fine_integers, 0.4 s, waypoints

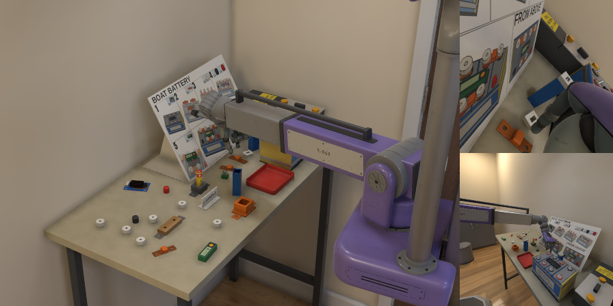R 665 -368 59, -10 1 -99, -17 -99 0, 10, tips 15 27 122, 15 68 123, 7 36 86, -9 31 78, -18 32 70. Base. Camera -220 1504 1245, 37 -78 -50, -90 -44 0
66526,-36833,5866,-31215,2711,1630,986,1479,2728,12218,1532,6803,12295,665,3626,8629,-876,3096,7844,-1803,3194,7021,0,0,0

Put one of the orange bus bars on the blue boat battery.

66256,-38471,3881,-31163,3118,1642,1027,1490,2695,12240,1527,6820,12332,665,3632,8643,-884,3101,7714,-1837,3222,7018,5,-1,0
